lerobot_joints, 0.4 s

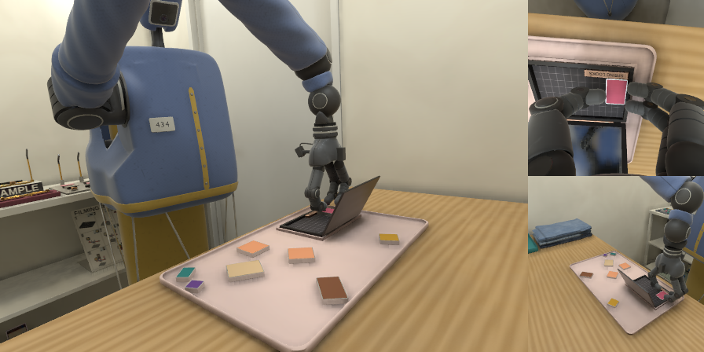R joints 116 -5 -109 113 -60 16 105, 510 232 27, -1 0 -100, -24 97 1, 30, tips 0 -27 159, 15 26 160, -15 26 160. Torso joints 539. Camera 1055 -328 260, -81 55 -18, 57 82 -7
{"j1.pos": 116.1, "j2.pos": -5.0, "j3.pos": -109.4, "j4.pos": 113.4, "j5.pos": -59.8, "j6.pos": 15.7, "j7.pos": 104.5, "grip.pos": 20, "thumb_x.pos": 0.0, "thumb_y.pos": -26.7, "thumb_z.pos": 159.0, "index_x.pos": 15.2, "index_y.pos": 25.6, "index_z.pos": 160.0, "middle_x.pos": -15.2, "middle_y.pos": 26.1, "middle_z.pos": 160.0, "t1.pos": 538.5}

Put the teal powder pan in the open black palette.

{"j1.pos": 119.6, "j2.pos": -0.1, "j3.pos": -111.3, "j4.pos": 118.1, "j5.pos": -57.5, "j6.pos": 16.7, "j7.pos": 86.6, "grip.pos": 16, "thumb_x.pos": 0.0, "thumb_y.pos": -24.3, "thumb_z.pos": 158.0, "index_x.pos": 15.2, "index_y.pos": 21.5, "index_z.pos": 159.5, "middle_x.pos": -15.2, "middle_y.pos": 23.2, "middle_z.pos": 159.9, "t1.pos": 538.9}
